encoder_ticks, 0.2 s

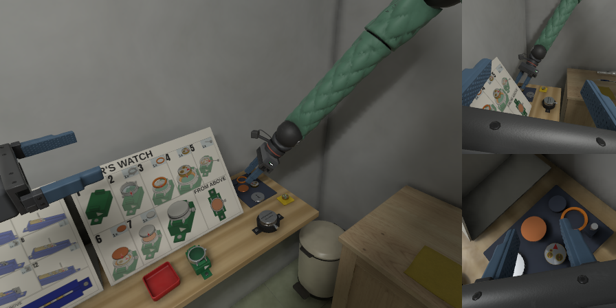R joints 101 30 -145 95 -142 -7 53, 825 -116 63, 29 63 -72, 91 -42 0, 50. L joints 3 34 17 131 -72 69 -51, 578 290 412, 33 -94 -7, -93 -31 -20, 110. Torso joints 839. Camera 162 190 588, 81 -30 -51, -41 -91 -11
3194,2395,395,3130,435,1965,2649,50,2087,2435,2236,3533,1233,2838,1465,110,839

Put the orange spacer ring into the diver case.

3194,2382,387,3105,356,1931,2717,50,2087,2435,2236,3532,1234,2838,1465,110,839
